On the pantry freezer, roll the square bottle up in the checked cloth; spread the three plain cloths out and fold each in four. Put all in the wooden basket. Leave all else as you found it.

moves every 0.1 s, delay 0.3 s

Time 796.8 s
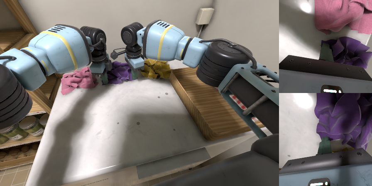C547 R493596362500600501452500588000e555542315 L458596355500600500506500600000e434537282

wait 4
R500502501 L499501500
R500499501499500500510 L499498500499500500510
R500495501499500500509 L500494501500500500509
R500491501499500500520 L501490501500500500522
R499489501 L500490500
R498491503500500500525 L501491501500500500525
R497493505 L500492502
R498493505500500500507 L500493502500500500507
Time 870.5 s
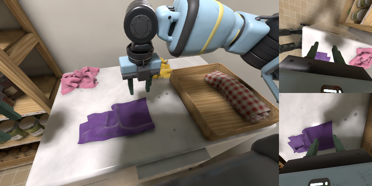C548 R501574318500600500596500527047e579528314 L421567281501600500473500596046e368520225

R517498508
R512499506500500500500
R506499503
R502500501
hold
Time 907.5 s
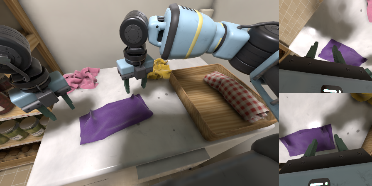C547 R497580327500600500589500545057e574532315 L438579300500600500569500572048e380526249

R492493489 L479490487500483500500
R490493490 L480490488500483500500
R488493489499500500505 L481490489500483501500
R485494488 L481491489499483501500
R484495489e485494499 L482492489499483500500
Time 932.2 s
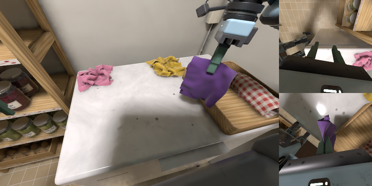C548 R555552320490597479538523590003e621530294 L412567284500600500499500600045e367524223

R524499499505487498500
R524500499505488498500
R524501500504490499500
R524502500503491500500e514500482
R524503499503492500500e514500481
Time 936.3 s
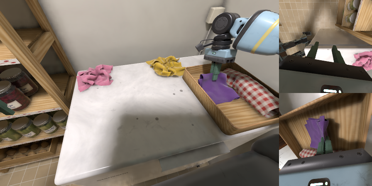C548 R584586349509592462478539590003e614535300 L412566284500600500499500600045e367524223

R497508509498500499500
R499505506
R499502503
R500501501
hold
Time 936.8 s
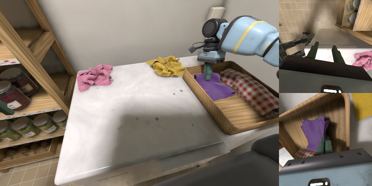C548 R582591356510590458479544587003e604538307 L412567284500600500499500600045e367524223

hold
R499500501500500500510
R499500502500500500517
R499500503
R500500503
hold
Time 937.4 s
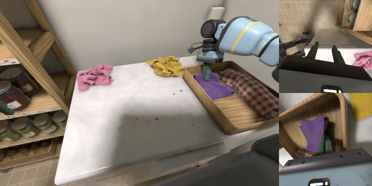C548 R582592357510590458479544587006e603538307 L412567284500600500499500600045e367524223

hold
R500500500
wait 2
R499494504
R498486507501500500503
R497478507503499501500e497487500
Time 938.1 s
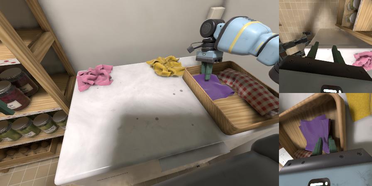C548 R582592358510590457479544587020e602538308 L412567284500600500499500600045e367524223

R498473504505499501504e504482497
R497471501508500502500e513479492 Le500500500
R495471498510501502503e519481488
R492472495511501503500e521484487
R489474493511500503505e520486486
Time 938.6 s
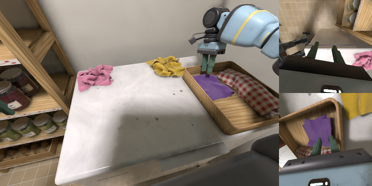C548 R581583361510592461478540589026e601534308 L412567284500600500499500600045e367524223

R485479491510500502500
R479483490509500502503
R475487489507500502500
R474491488506500502503
R473493488505500502500
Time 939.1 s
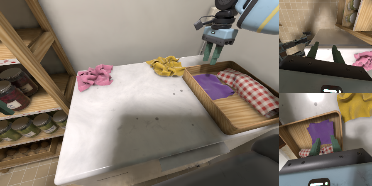C548 R574568357505598482477518596037e611525301 L412566284500600500499500600045e367524223

R472493489504500502500
R472495488504500501500
R472496488504500501504e496493501
R475496489503500501500
R478496491503500501500
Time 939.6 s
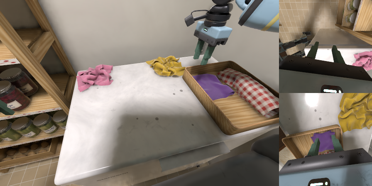C548 R560563350502600493476507597040e613523300 L412566284500600500499500600045e367524223

R482498493502500501500
R487499495501500501500
R494500497
R498500499
R500500500
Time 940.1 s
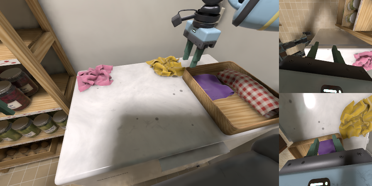C548 R548562345500600499476501597044e610521301 L412567284500600500499500600045e367524223

hold
R500500500 L501500501
R497500499 L504500507500498500500
R493500498501499500500 L507500514500495500500
R490500498 L511501522500493500500
R487500497 L514501527500492500500
R485500496500499500500 L516502530500491500500
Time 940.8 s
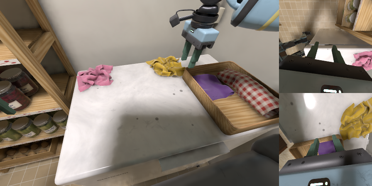C548 R546562344500600499476501597044e609521301 L412567284500600500499500600045e367524224

R485500496 L516502530500490500500
R485500496500499500500 L515502530501490500500
R484500496e489494504 L514503530501489500500
R483500496500499500500 L513503530500489500500e519496525
R483500496 L512503530500489500500e520495524
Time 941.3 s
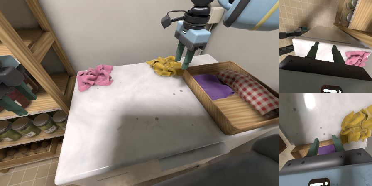C548 R539562342500600500475500597044e605520303 L420567299500600499482501598045e374521239

R483501495 L512504531501490501500
R482501495500499500500 L512506531501491501500
R481501495 L511508530500491500500
R481501495 L509509530500491500500
R480502494 L509510530501491500500
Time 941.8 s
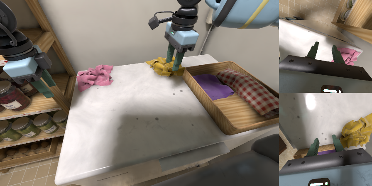C548 R530562340500600500474500596044e599518306 L427569316500600500462500593045e385520253

R480503495 L509512529501492500500
R481504495 L507513526501492500500
R483504496 L506512523501492500500
R487503497 L504510518501494500500
R491502497 L502507513500496500500
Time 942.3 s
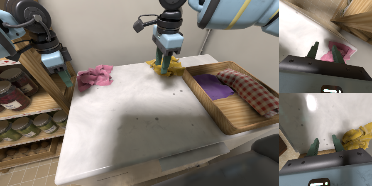C548 R519563337500600500473500596044e591518309 L432574333500600500447500585045e398523265

R495501498 L501504506
hold
L500500500
hold
hold
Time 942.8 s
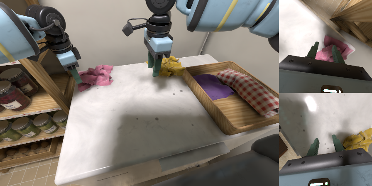C548 R513564335500600500473500596044e586518310 L434579342500600499439501579045e405526271

L497503501500502500500
L493508502500504500500
L490513503500507500500
L489516504500509500500
L491518504501509500500
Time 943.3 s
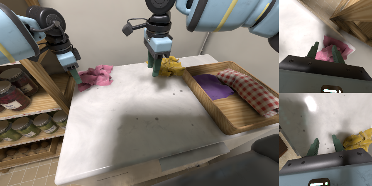C548 R513564335500600500473500596044e586518310 L433580342500600500441500580045e405527271

L494519504501508500500
L497519503500505500500
L499517502
L500514501
L500509501
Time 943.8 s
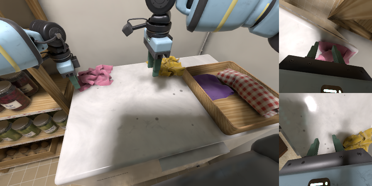C548 R513564335500600500473500596044e586518310 L429589344500600500453500588045e404532271

L500504501
hold
hold
L500501500
L500502500
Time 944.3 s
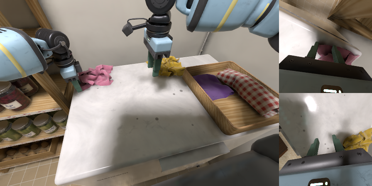C548 R513564335500600500473500596044e586518310 L429595345500600500454500589045e405535271

L500503500
L500504500
L500504499
L500504499
L500505500
hold
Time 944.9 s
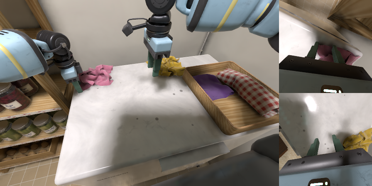C548 R513564335500600500473500596044e586518310 L429596345500600501454500589045e405536271

hold
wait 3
L500505500499500501500
L500504500
L500504499499500501495
hold
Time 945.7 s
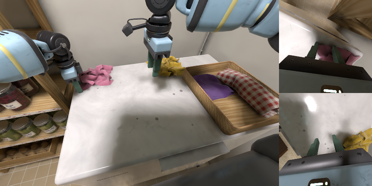C548 R513564335500600500473500596044e586518310 L429596345500600501454500589045e405536272

L501505498500500500494
hold
L500505498499500500496
L501504498
L501504498499500500495
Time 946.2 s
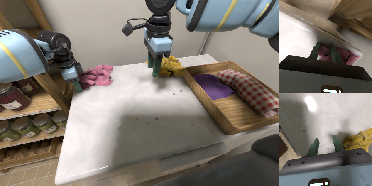C548 R513564335500600500473500596044e586518310 L429596344499600500454500589036e405536272

L500505498
L500505498500500500496
hold
L501505498499500500495
L501505497
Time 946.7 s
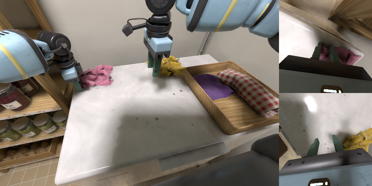C548 R513564335500600500473500596044e586518310 L429596344500600500454500589027e404536271

L501505498499500501496
L500505498
L501505497499500500494
L501505496
L501505496500500500497
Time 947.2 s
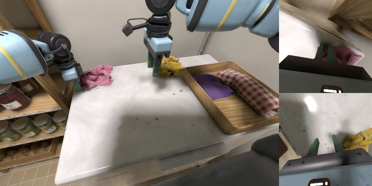C548 R513564335500600500473500596044e586518310 L430596343499600500454500589014e404535271

hold
L500505498499500500497
hold
hold
hold
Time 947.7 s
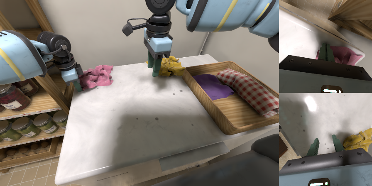C548 R513564335500600500473500596044e586518310 L430596342499600501453499588002e403535270

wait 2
L501499497
L502493493499501500500
L504487487
L506485480500502500500
L507489476500503500500
L507494474499503499500
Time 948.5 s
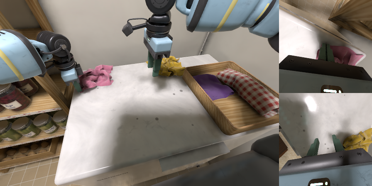C548 R513564335500600500473500596044e586518310 L430595340499600499454500589002e402534270

L508497473499503499500
L508497474500503500500
L509498474500503500500
L509498473499502500500
L509498474499502500500
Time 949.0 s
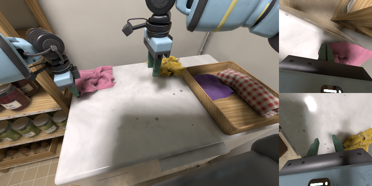C548 R513564335500600500473500596044e586518310 L434590327500600499458500591002e393531263

L509499474500503500500
Re500500500 L509499474500503500500e492495491
L509499474499502500500e493495492
Re500496499 L510500474499502499500e495497492
L510501474500503499500
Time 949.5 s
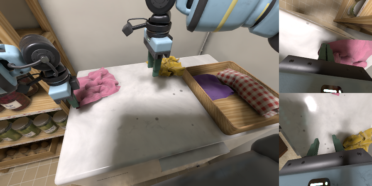C548 R513564335500600500473500596044e586518310 L439589313499600500463500593002e387530258

L510500474500503500500
R500500500 L510500474
L511501475499502500500
L511501475499503500500
L511501475500503500500
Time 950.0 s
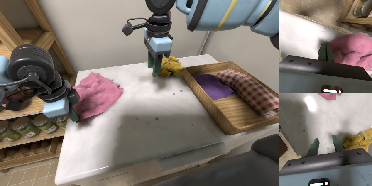C548 R513564335500600500473500596044e586517310 L445589299500600500467500595002e384528254

L511501475500502500500
L511501477500502500500e499496499
L510501479500502499500e500496499
L507501484
L505501489499501500500
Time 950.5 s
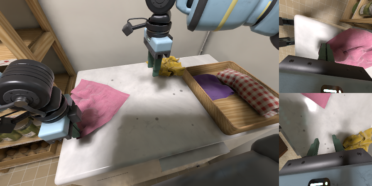C548 R513564335500600500473500596044e586517310 L451589285499600500471500596002e382528252

L503501494
hold
hold
hold
hold
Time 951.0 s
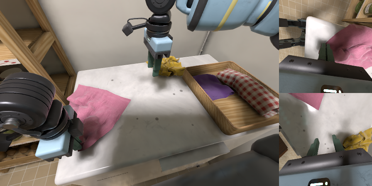C548 R513564335500600500473500596044e586517310 L455590277500600499474501596002e383527252

hold
hold
hold
hold
hold
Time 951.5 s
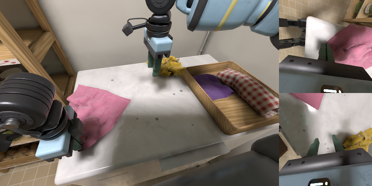C548 R513564335500600500473500596044e586517310 L455590277500600499474501596002e383527252

hold
hold
hold
R495502499500497500500
R490505497500493500500
R484507495500488500500
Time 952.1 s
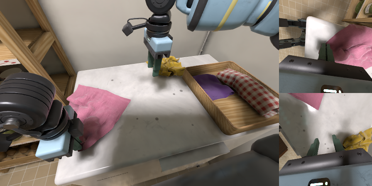C548 R513564335500600500473500596044e586517310 L455590277500600499474501596002e383527252

R481508495500486500500
R481509495500485500500
R482510495500485500500
R483510495500485500500
R483510495500485500500
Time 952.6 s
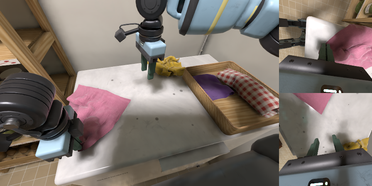C548 R508566333500600500460500592044e581519312 L455590277500600499474501596002e383527252

R484510495500485501500e487502502
R485510496501485501500
R486512496501485500500
R485515495500485500500
R483518495500485500500
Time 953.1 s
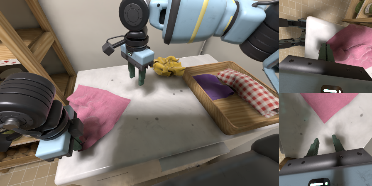C548 R497573330500600500433500575044e573521313 L455590277500600499474501596002e383527252

R482521495500486500500
R484522495500487500500
R487521496500488500500
R492517497500490500500
R495511498500493501500
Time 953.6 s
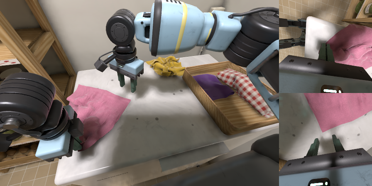C548 R489580328500600500416500555044e565526315 L455590277500600499474501596002e383527252

R498506499
R499502500501499500500
R500500500
R500499500500500500500
R500500500
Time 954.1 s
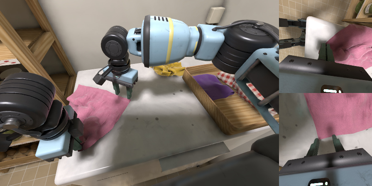C548 R484589326500600500408500539044e561531315 L455590277500600499474501596002e383527252

R499505499e499500500
R499511498e499501500
R499513497
R499513497
R499508499
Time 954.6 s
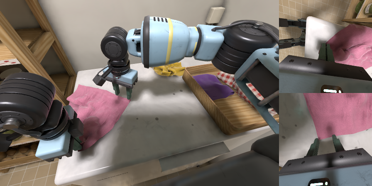C548 R484590326500600500408500538044e561531315 L455590277500600499474501596002e383527252

hold
hold
hold
R500501500
R500503500
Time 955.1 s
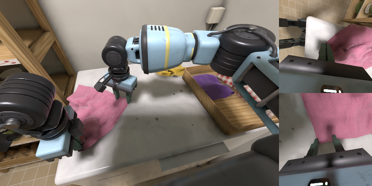C548 R483595325500600500408500538044e560533315 L455590277500600499473501596002e383527252

R500504500
R500504500
R500504500
R500504499
R500505499
R500505500499500500500
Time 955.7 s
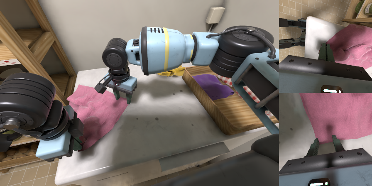C548 R483597325500600500408500538044e560534315 L455590277500600499474501596002e383527252

hold
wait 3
R500504500500499500496
hold
hold
hold
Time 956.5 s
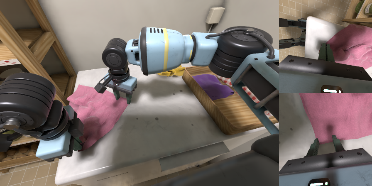C548 R483597325500600500408500539044e560534316 L455590277500600499474501596002e383527253

R500505500500500501495
hold
R500504499500500500495
hold
R500505500500500500496
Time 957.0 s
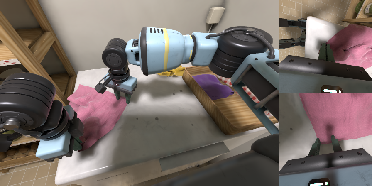C548 R483597325500600500408500538036e560534316 L455590277500600499474501596002e383527253

hold
R500504500500500501495
hold
R500504500499500500495
hold
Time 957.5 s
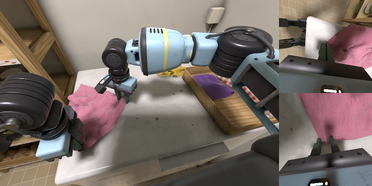C548 R483597325500600500408500538028e560534316 L455590277500600499474501596002e383527253

R500505500500500500495
hold
R500504500500499500494
hold
R501504499500500500497
